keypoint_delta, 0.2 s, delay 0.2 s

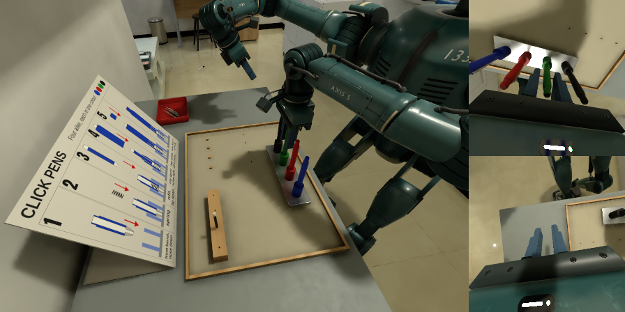R 44 323 699, 51 85 14, 25 1 -97, 20. L 130 390 436, -1 100 0, -19 0 98, 27. Base. Camera 503, -2 72 70, 100 3 0

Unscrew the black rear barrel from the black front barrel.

R500500500 L497434514513500502491500500 B500500500
